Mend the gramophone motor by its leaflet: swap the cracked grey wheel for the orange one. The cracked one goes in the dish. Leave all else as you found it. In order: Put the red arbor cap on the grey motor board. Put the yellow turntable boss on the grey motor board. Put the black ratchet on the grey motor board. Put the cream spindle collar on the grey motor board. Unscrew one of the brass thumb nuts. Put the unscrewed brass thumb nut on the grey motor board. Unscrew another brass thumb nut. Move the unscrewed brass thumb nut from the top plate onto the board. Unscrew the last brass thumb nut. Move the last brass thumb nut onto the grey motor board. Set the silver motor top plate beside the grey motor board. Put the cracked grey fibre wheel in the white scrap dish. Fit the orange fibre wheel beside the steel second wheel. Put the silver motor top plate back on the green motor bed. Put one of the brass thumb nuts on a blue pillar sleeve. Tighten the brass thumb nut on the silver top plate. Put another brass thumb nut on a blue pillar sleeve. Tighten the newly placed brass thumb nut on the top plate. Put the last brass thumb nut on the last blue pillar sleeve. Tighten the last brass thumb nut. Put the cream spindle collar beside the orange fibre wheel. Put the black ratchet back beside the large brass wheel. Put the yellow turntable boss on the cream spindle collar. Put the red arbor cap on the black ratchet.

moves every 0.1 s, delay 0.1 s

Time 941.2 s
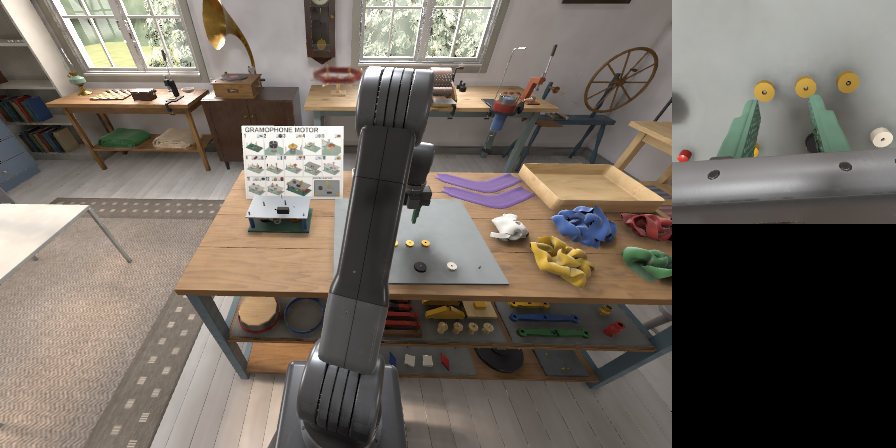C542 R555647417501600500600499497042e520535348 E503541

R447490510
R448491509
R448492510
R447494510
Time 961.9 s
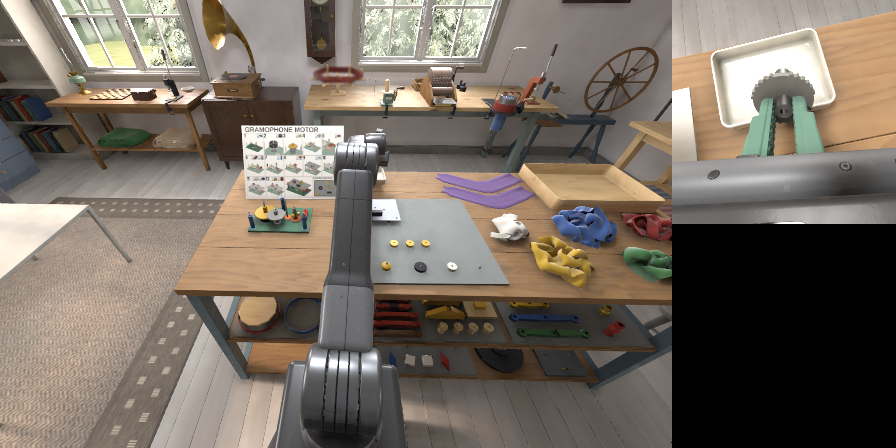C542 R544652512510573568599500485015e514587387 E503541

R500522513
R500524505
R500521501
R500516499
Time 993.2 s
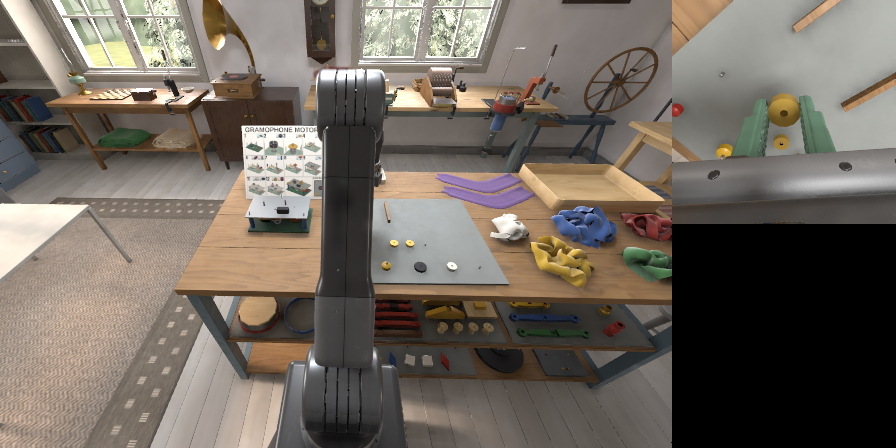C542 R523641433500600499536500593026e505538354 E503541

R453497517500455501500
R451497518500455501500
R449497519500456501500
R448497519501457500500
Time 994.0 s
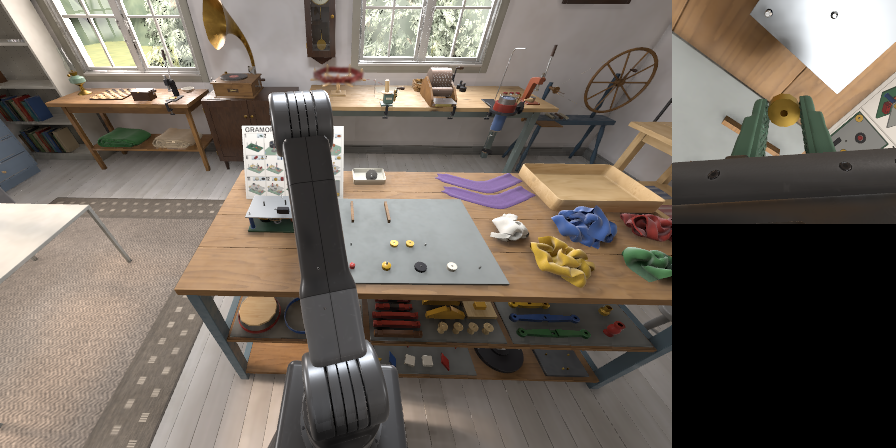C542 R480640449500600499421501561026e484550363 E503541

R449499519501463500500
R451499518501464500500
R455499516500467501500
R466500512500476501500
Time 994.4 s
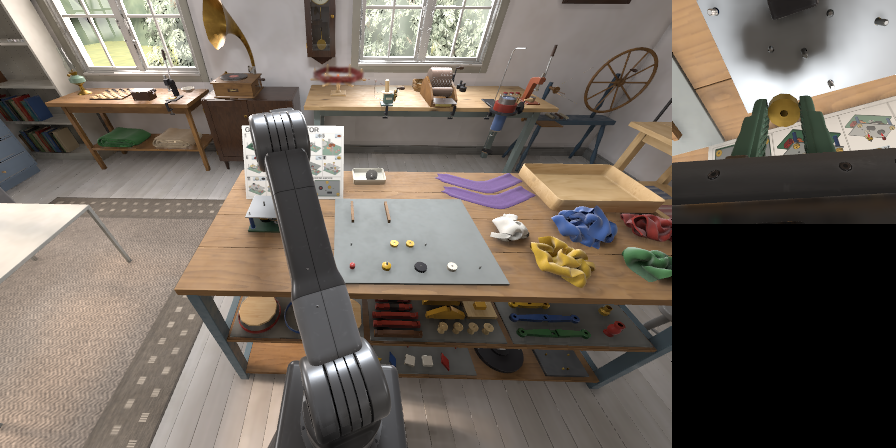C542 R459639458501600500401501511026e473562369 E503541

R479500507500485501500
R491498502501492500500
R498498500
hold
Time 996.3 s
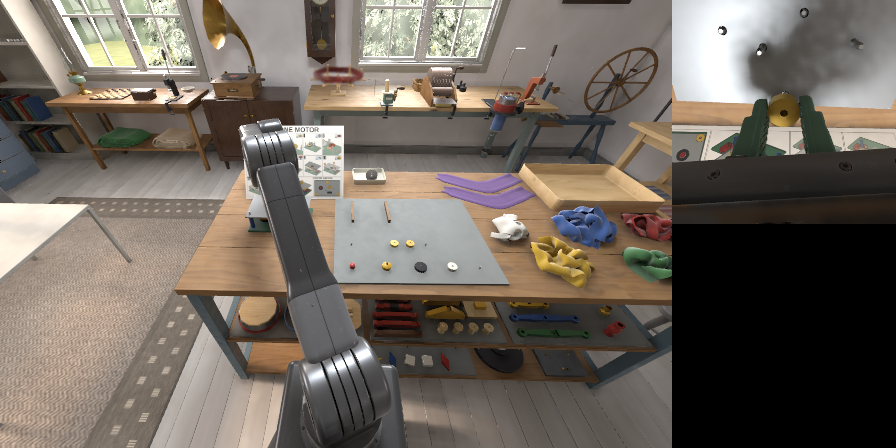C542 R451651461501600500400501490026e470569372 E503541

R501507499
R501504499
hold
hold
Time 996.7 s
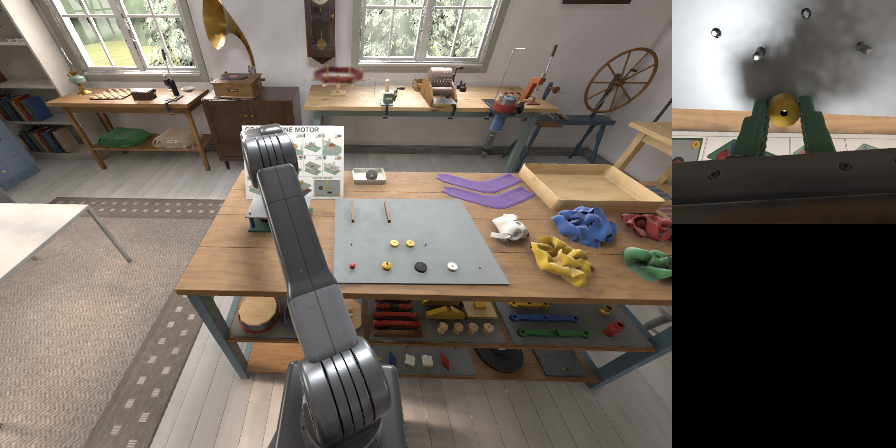C542 R451654461500600500400500490026e470570373 E503541

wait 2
R501501499
R501504499500502500500
R501503499500512500500
R501501499500526501500
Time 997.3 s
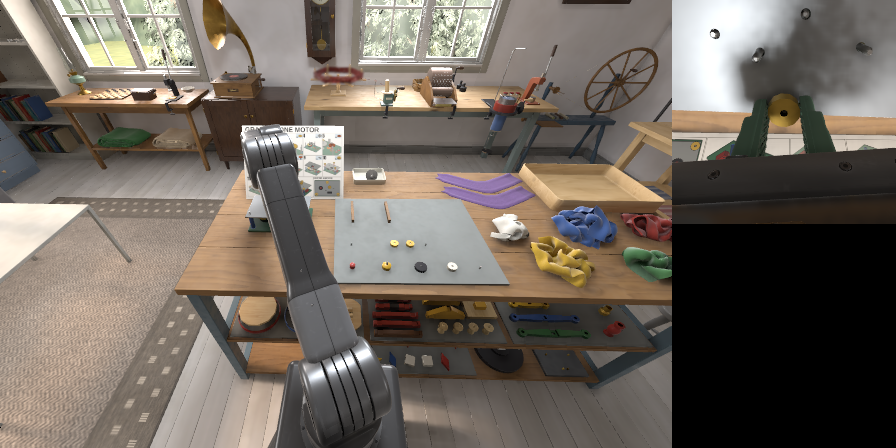C542 R451654461500600500400500494026e470570373 E503541

R501501499500542500500
R501501499500553500500
R501501499500559500500
R502501499500560500500
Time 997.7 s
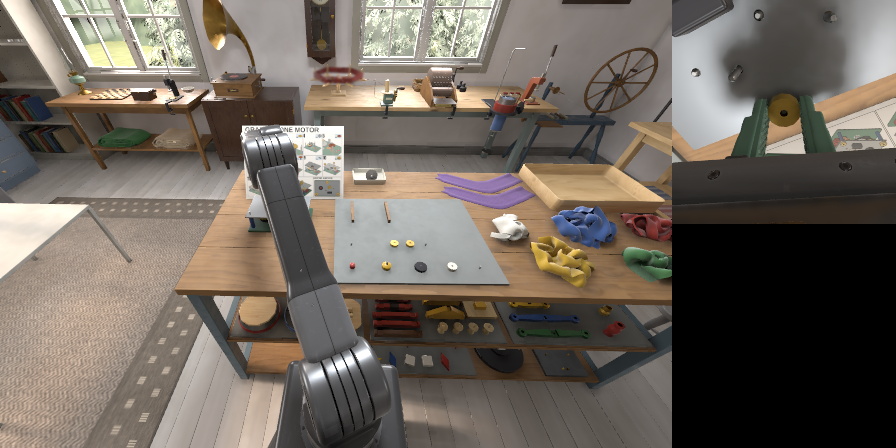C542 R451655461500600500416500555026e469571373 E503541

R502501499500560500500
R502501499500561500500
R502501499500561500500
R501501499500560500500
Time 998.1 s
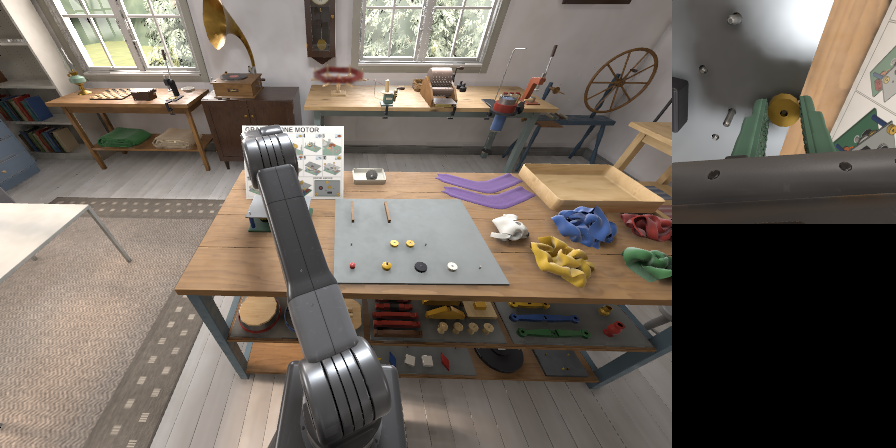C542 R451655461500600500490500599026e470571373 E503541

R501501499500560500500
R501501499500561500500
R502501499500561500500
R502501499500560500500
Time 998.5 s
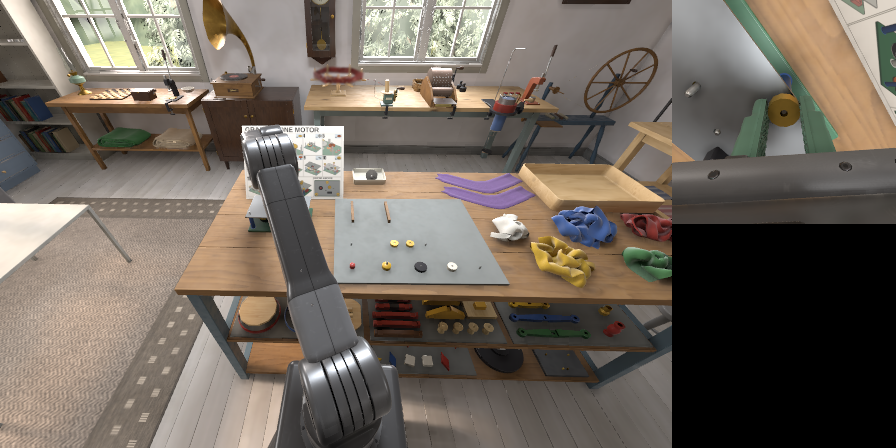C542 R451655461500600500571500571026e470571374 E503541

R502501499500560500500
R502501499500561500500
R501501499500561500500
R501501499500561500500
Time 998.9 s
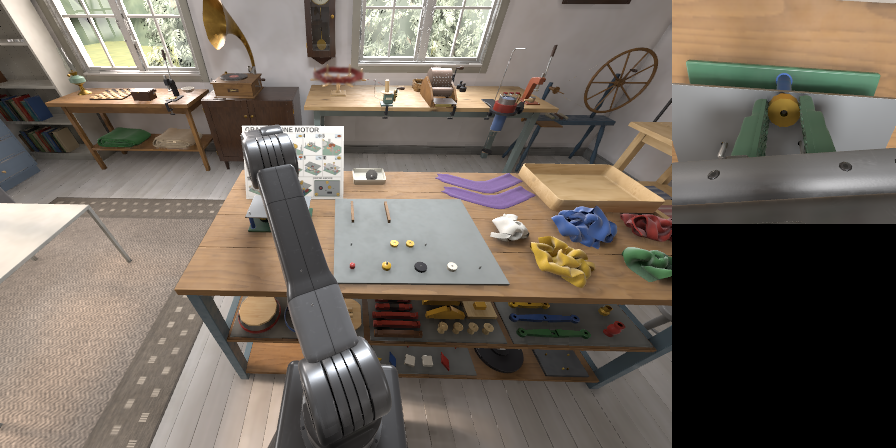C542 R451655461500600500600500490026e470571374 E503541

R501501499500560500500
R501501499500560500500
R502501499500561500500
R502501499500561500500
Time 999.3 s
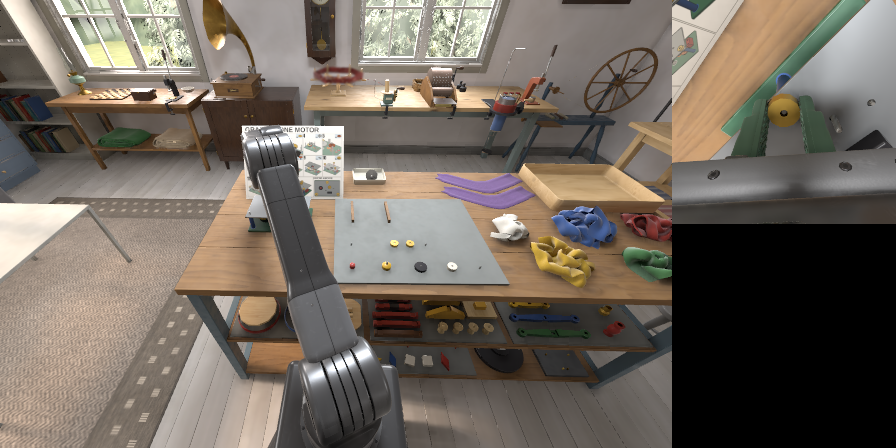C542 R451655461500600500555500417026e470571373 E503541

R501501499500560500500
R501501499500560500500
R501501499500561500500
R501501499500559500500
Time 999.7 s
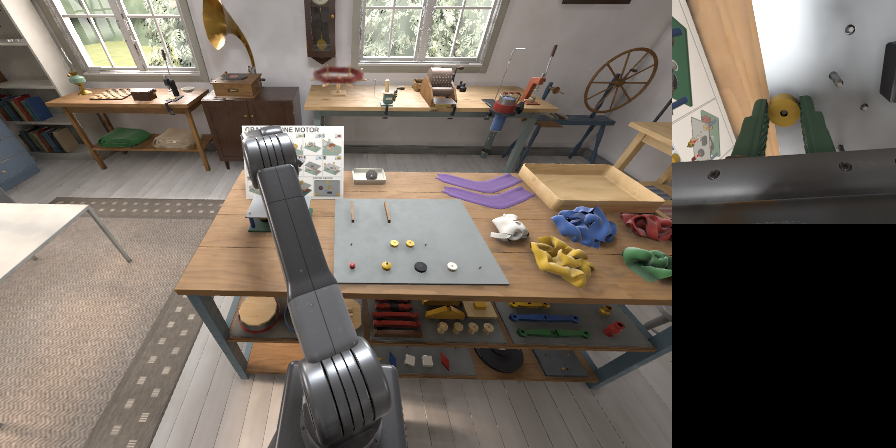C542 R451655461500600500471500404026e470570373 E503541

R501501499500548500500
R501501499500535500500
R501501499500519500500
R501501499500507500500
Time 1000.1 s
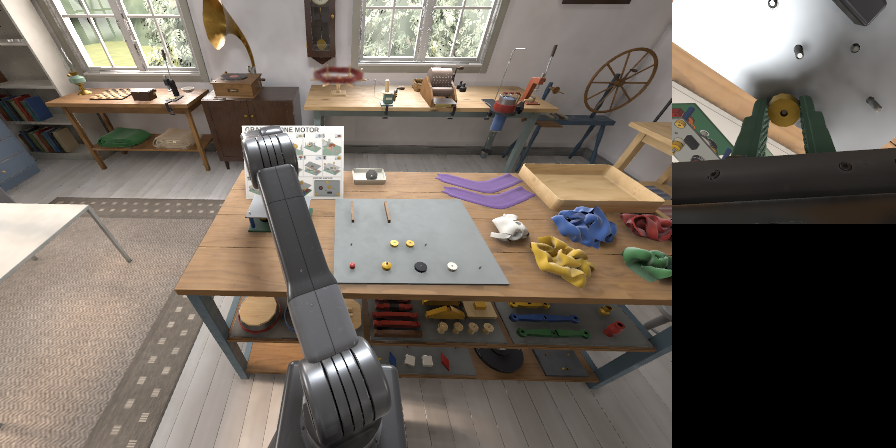C542 R451655461500600500420500440026e470570373 E503541

hold
hold
R501501499500500500514
R501501499500500500508
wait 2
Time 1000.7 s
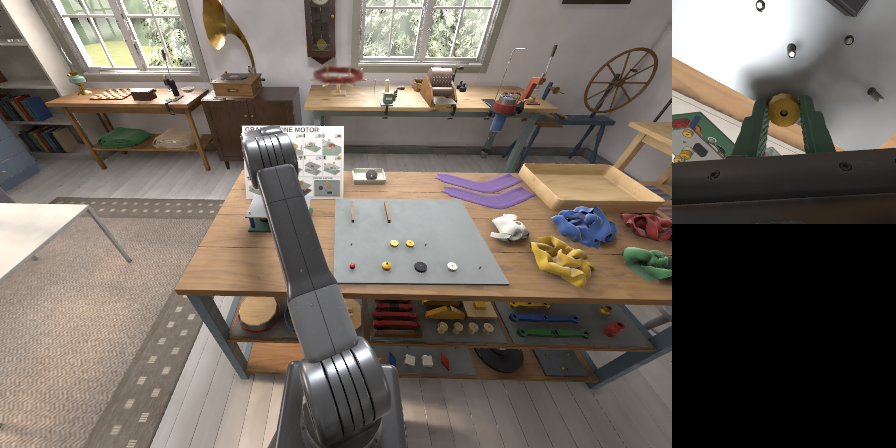C542 R451655461500600500419500442026e470570373 E503541

hold
hold
R501498499500498500500
R501498499500488500500
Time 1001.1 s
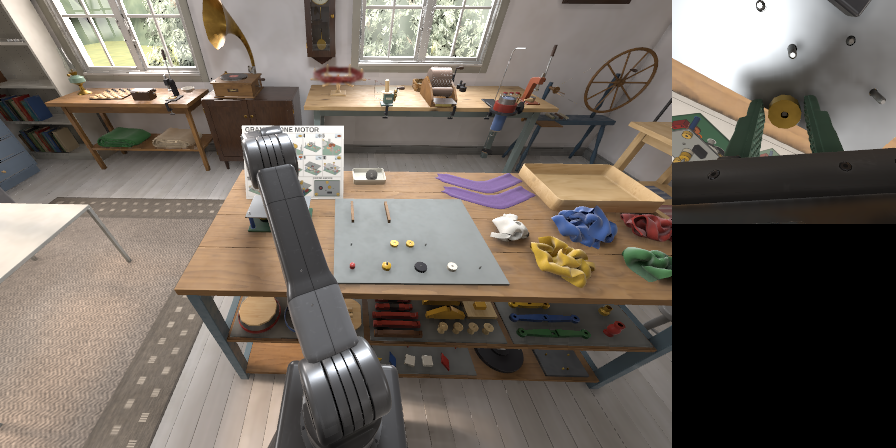C542 R451655461500600500419500442034e470571373 E503541

R501499499500476500500
R501499499500461500500
R501499499500449500500
R501499499500444501500
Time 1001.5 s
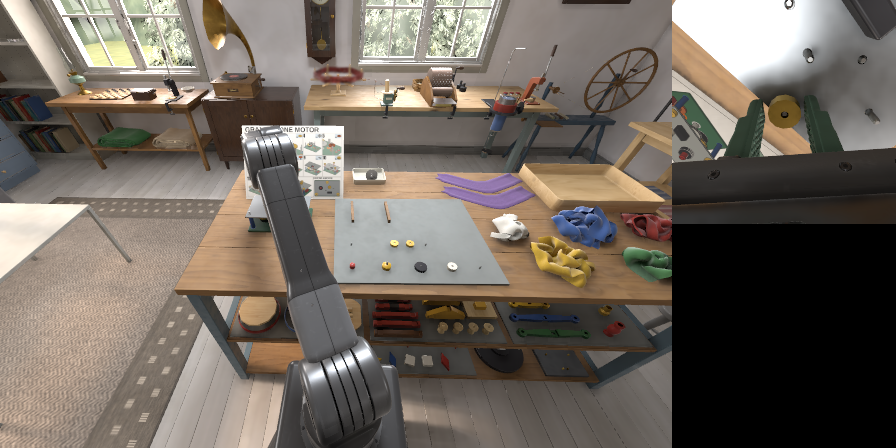C542 R451655461500600500451500413034e470571373 E503541

R501499499500443501500
R501498499500443500500
R500498499500443500500
R500499499500443500500
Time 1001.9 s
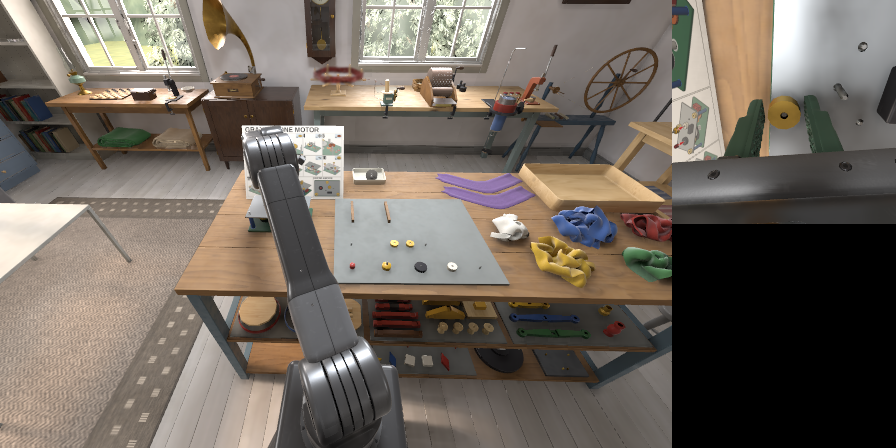C542 R451655461500600500533500405034e470571373 E503541

R501500499500443500500
R501499499500443500500
R501499499500443500500
R501499499500443500500
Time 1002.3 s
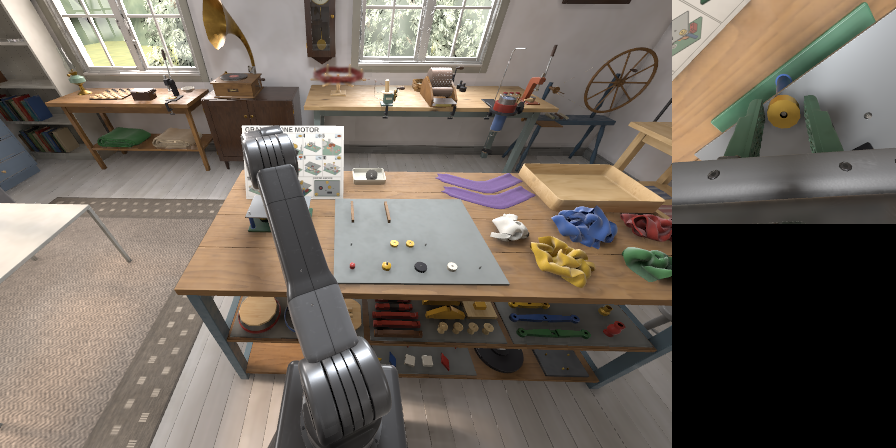C542 R451655461500600500592500462034e470571373 E503541

R501499499500443500500
R501498499500443500500
R501498499500443500500
R501498499500442500500
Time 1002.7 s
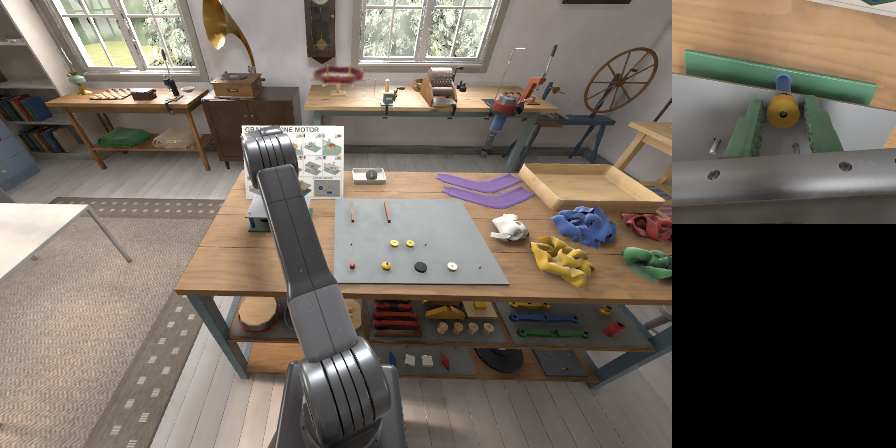C542 R451655461500600500590500543034e470571373 E503541

R501499499500442500500
R501499499500443500500
R501499499500443500500
R501499499500443500500
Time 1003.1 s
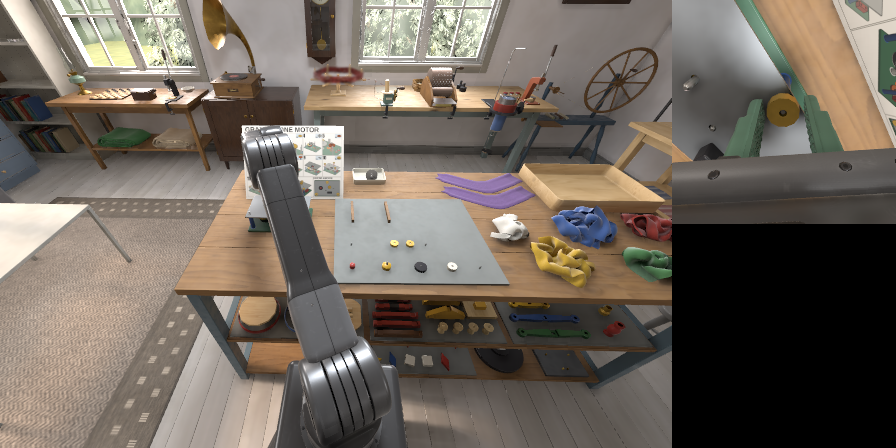C542 R451655461500600500527500596034e470571373 E503541

R501499499500443500500
R501499499500443500500
R501499499500445500500
R501499499500455500500
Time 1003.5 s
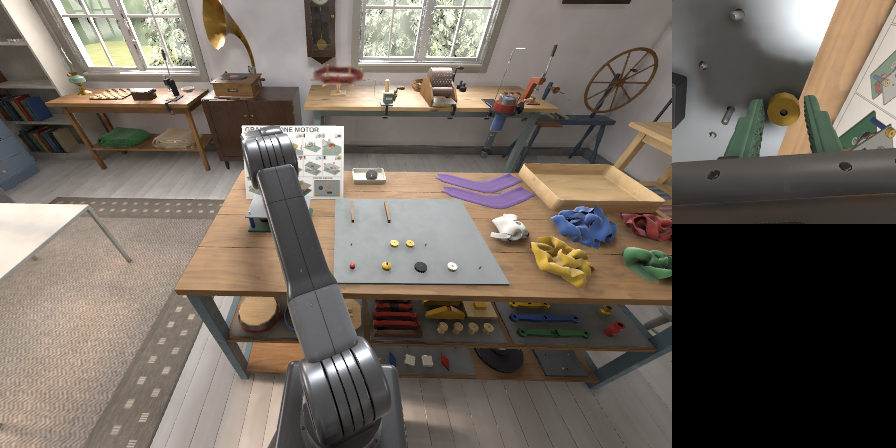C542 R451655461501600500446500584034e470571373 E503541

R501499499500467501465
R500499499500482501500
R501498499
hold
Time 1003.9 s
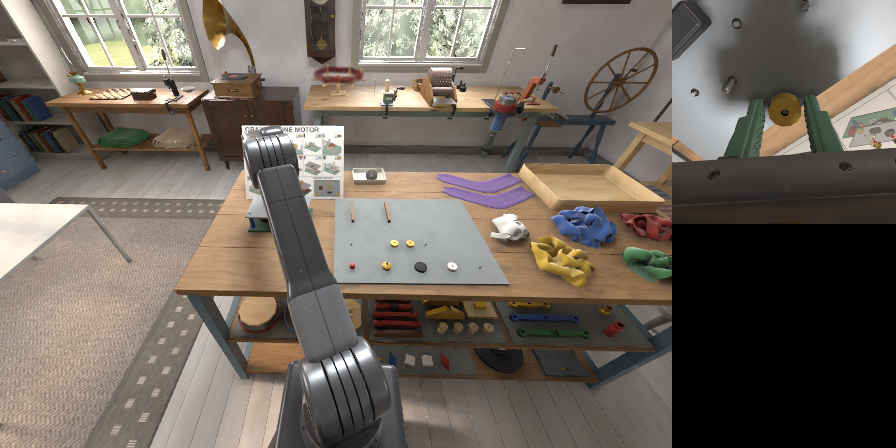C542 R451655461500600500417500556034e470571373 E503541

hold
hold
R501499498500502500500
R501499498500512500500
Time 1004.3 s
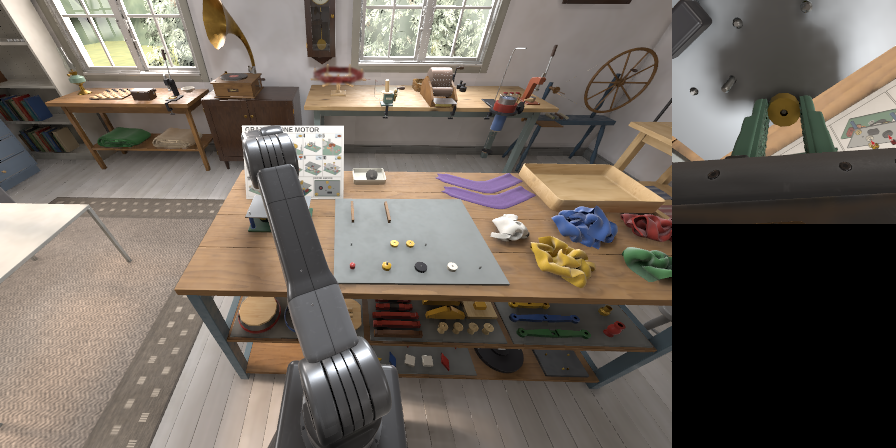C542 R451655461500600500417500557026e470571373 E503541

R501499498500524500500
R501499499500539500500
R501499499500551500500
R501499499500557500500
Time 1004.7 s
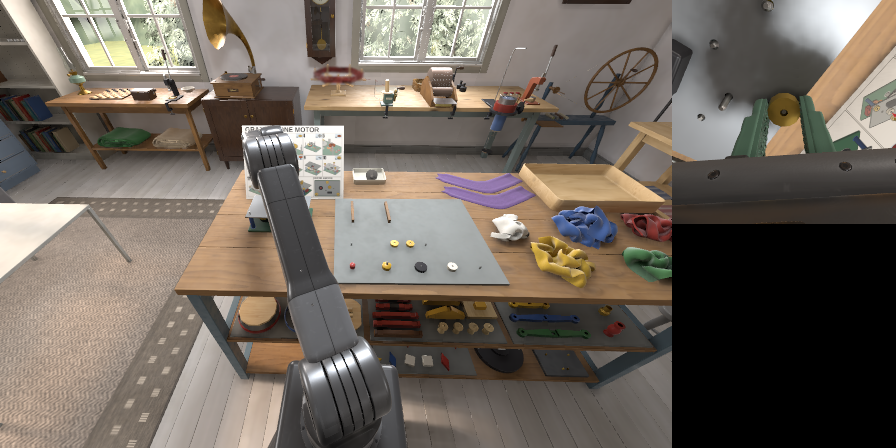C542 R451655461500600500458500591026e470571373 E503541

R501499499500557500500
R501499499500557500500
R501499499500557500500
R501499499500557500500
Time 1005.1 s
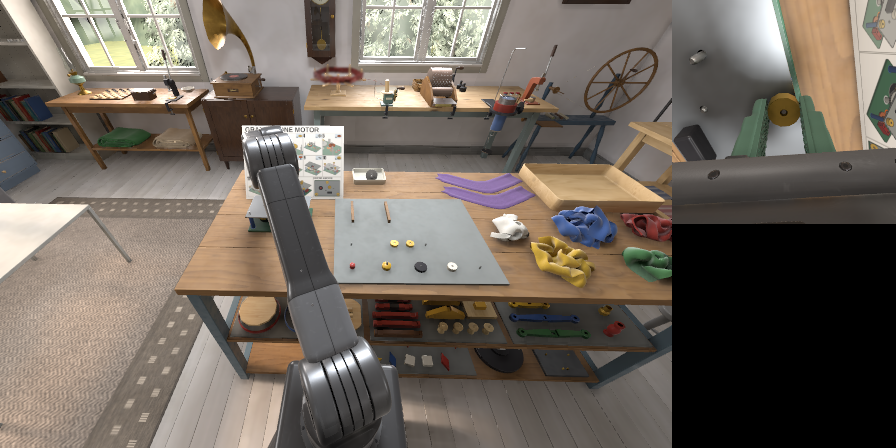C542 R451655461500600500540500592026e470570373 E503541

R501499499500558500500
R501499499500558500500
R501499500500557500500
R501499500500557500500
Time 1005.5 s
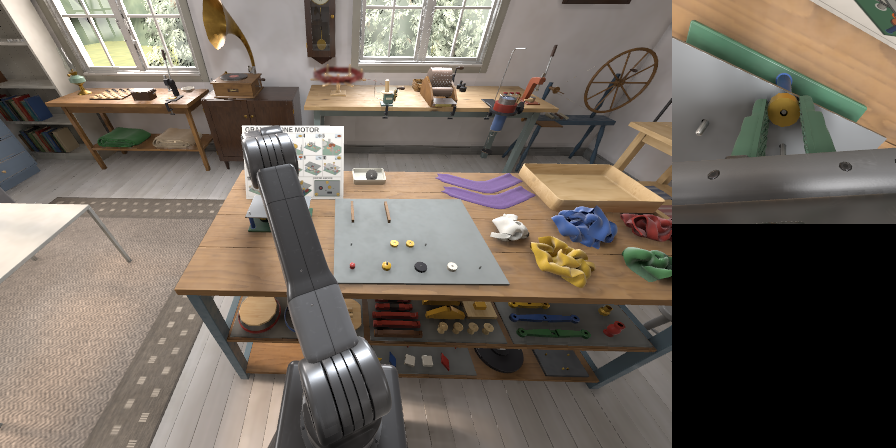C542 R451655461500600500595500531026e470570373 E503541

R501499500500557500500
R501499500500557500500
R502499500500557500500
R502499500500557500500
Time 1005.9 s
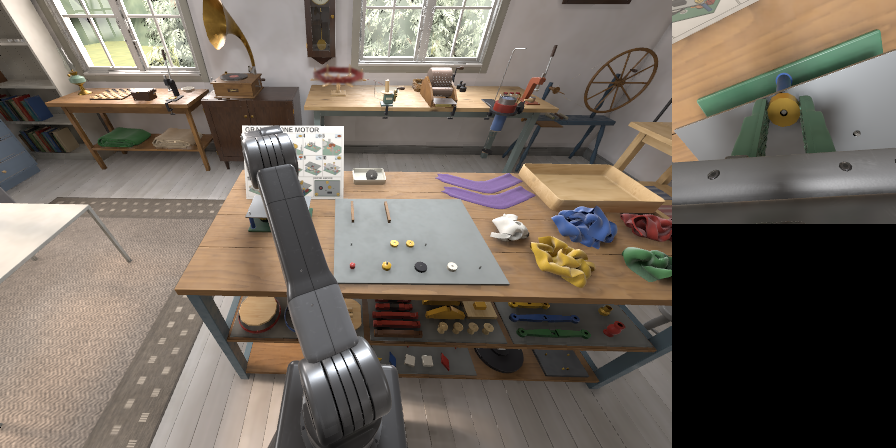C542 R451655461500600500586500450026e470571373 E503541

R502499500500558500500
R502499500500558500500
R502499499500557500500
R502499499500557500500
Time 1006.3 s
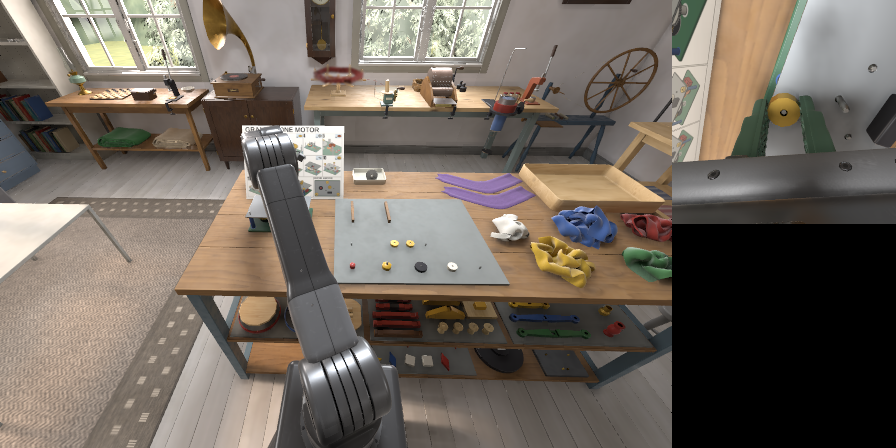C542 R451655461500600500519500402026e470571373 E503541

R502499499500557500500
R502499499500557500500
R502499499500556500500
R502499499500546500500
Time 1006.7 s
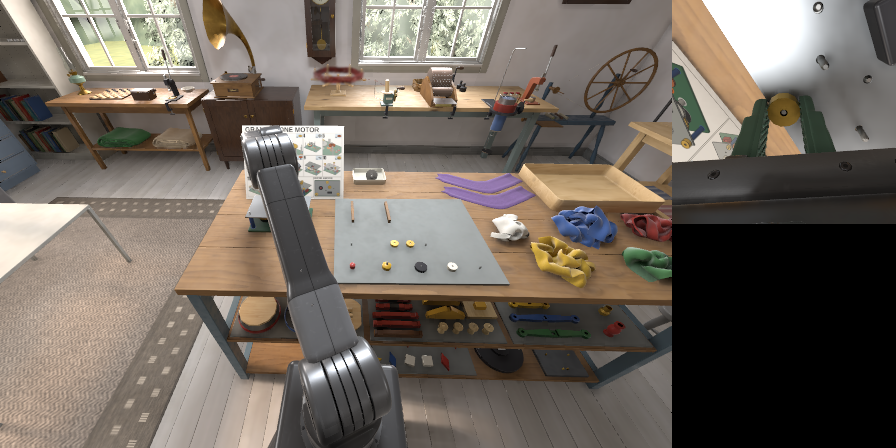C542 R451655461500600500440500420026e470571373 E503541

R502499499500533500500
R502499499500518500500
hold
hold
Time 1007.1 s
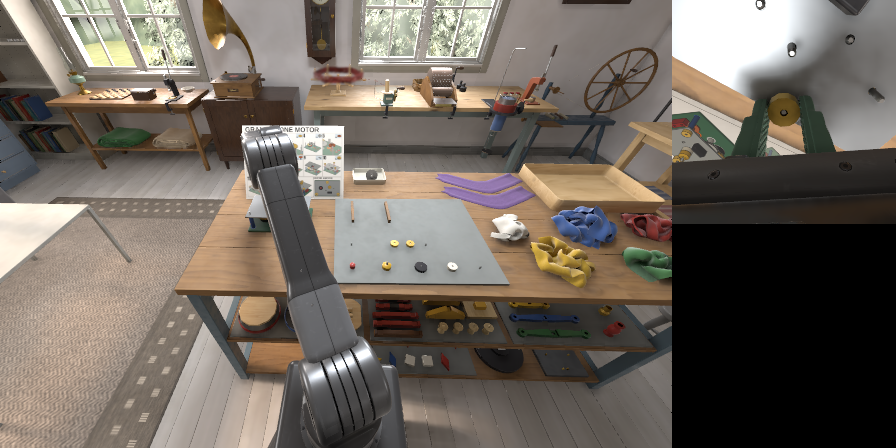C542 R451655461500600500418500442026e470571373 E503541

hold
R502499499500500500515
R502499499500500500509
hold
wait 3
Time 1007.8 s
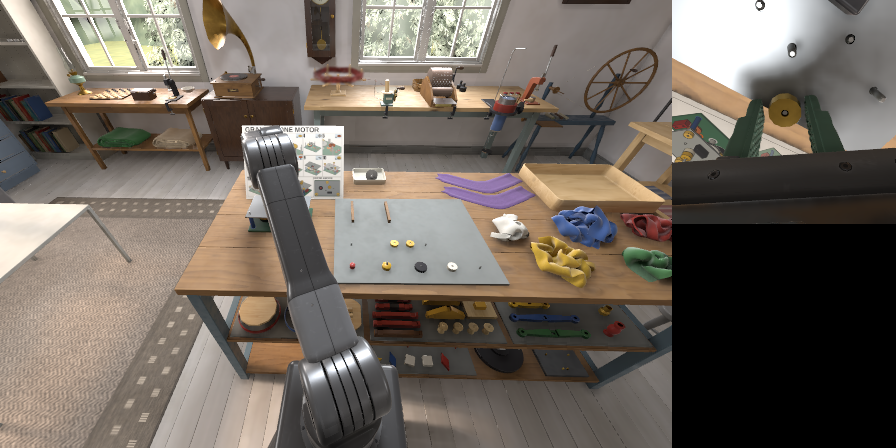C542 R451655461500600500418500443035e470571373 E503541

R500499498500493500500
R501499498500482500500
R501498499500468500500
R501498499500454500500
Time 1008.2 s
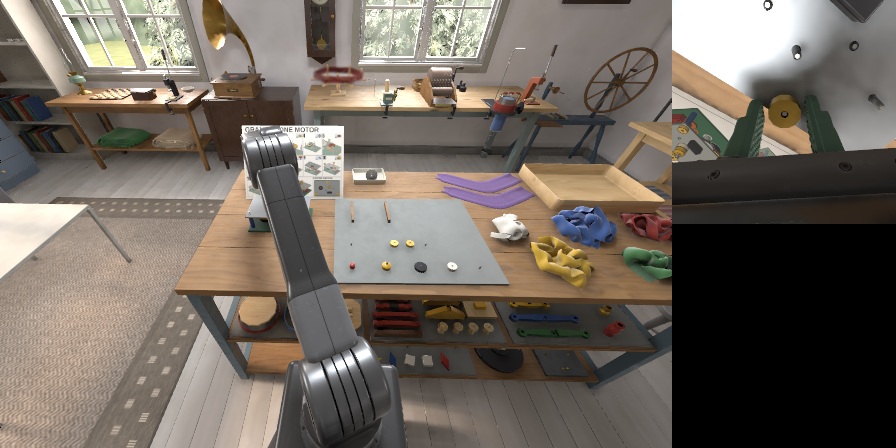C542 R451655461500600500430500429035e470571373 E503541

R501499499500445501500
R501499499500443501500
R501499499500443500500
R500499499500443500500
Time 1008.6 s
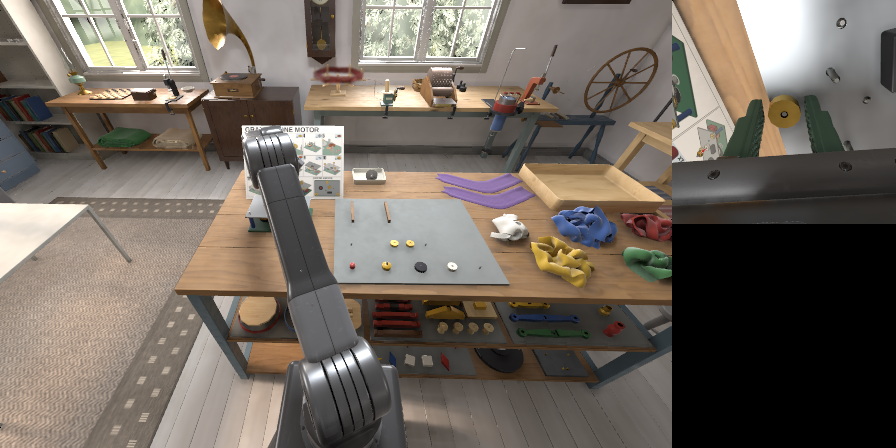C542 R451655461500600500502500400035e470570373 E503541

R500499499500442500500
R501499499500442500500
R501499499500443500500
R501499499500443500500
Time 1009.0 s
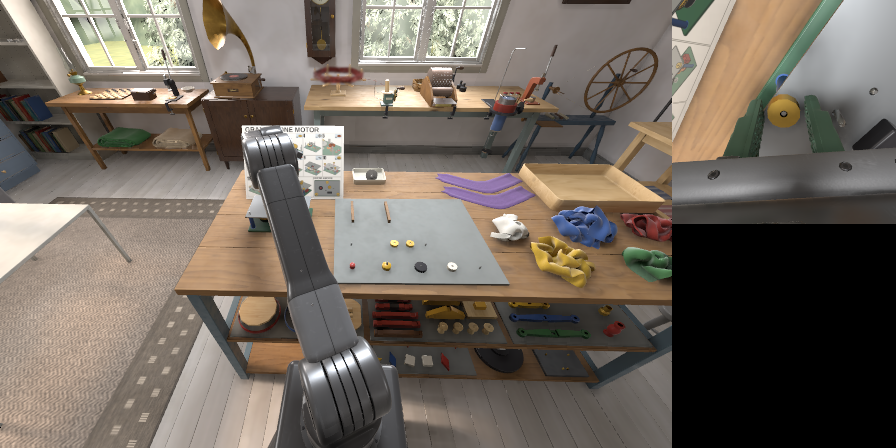C542 R451655461500600500576500435035e470571373 E503541

R501499499500443500500
R501499499500443500500
R501499499500442500500
R501499499500442500500
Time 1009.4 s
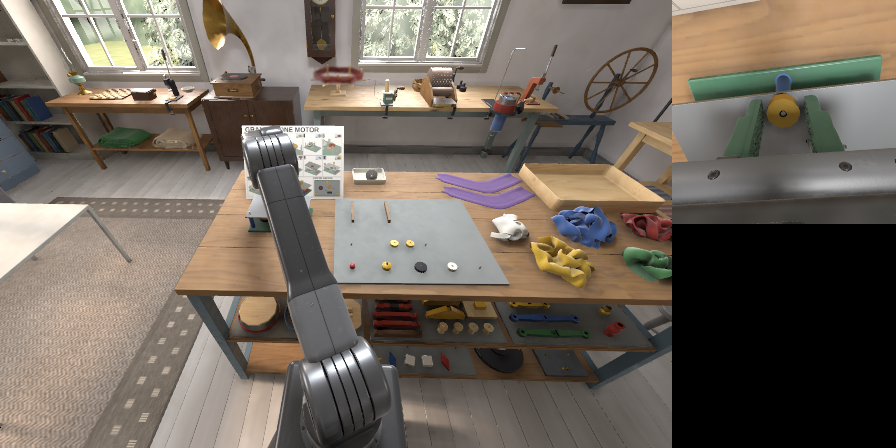C542 R451655461500600500599500514035e470571373 E503541

R501499499500443500500
R501499499500443500500
R501499499500443500500
R501499499500443500500
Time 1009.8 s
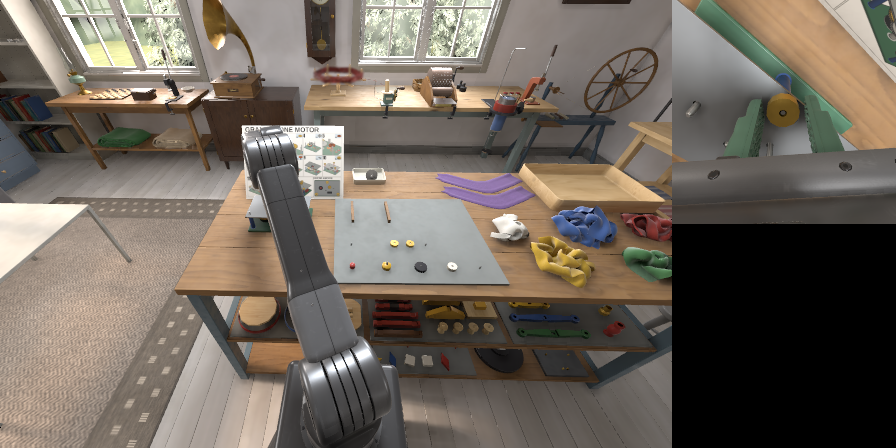C542 R451655461500600500555500584035e470571373 E503541

R501499499500442500500
R501498499500442500500
R500498499500443500500
R500499499500443500500
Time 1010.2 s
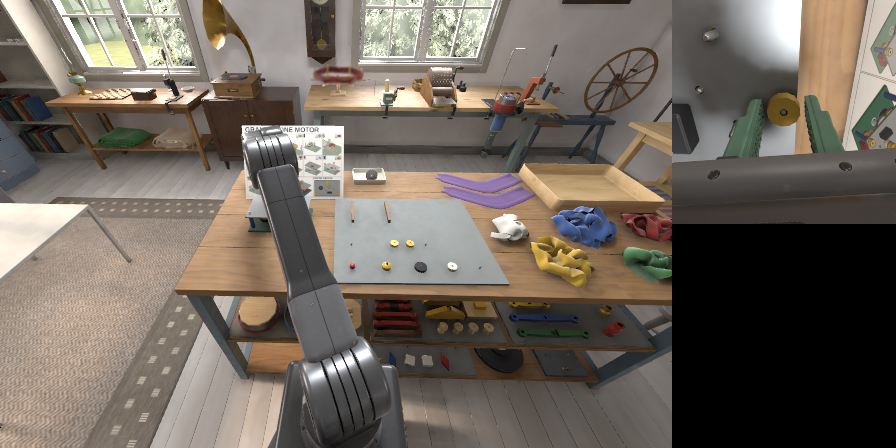C542 R451655461500600500473500596035e470571373 E503541

R501499499500449500500
R501499499500460501500
R501499499500475501465
R501499499500489500500
